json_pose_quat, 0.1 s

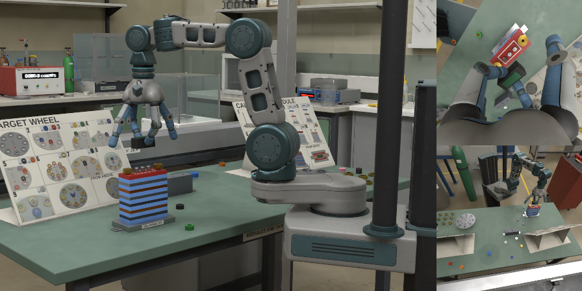R 568 40 1086, 0 0 -100, 86 -50 0, 19, tips 0 -17 156, 98 0 156, 0 21 157, -97 0 155. Base. Camera -112 1550 1342, 30 -94 -16, -95 -30 1
{"arm": {"position": [0.568, 0.040, 1.086], "rotation": [0.001, -0.867, -0.498, 0.001], "gripper": 0.019, "thumb": [0.000, -0.017, 0.156], "index": [0.098, 0.000, 0.156], "middle": [0.000, 0.021, 0.157], "ring": [-0.097, 0.000, 0.155]}, "base": [0.000, 0.000, 0.000]}

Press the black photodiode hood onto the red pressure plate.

{"arm": {"position": [0.568, 0.039, 1.086], "rotation": [0.001, -0.867, -0.498, 0.000], "gripper": 0.004, "thumb": [0.000, 0.007, 0.142], "middle": [0.000, -0.018, 0.129]}}
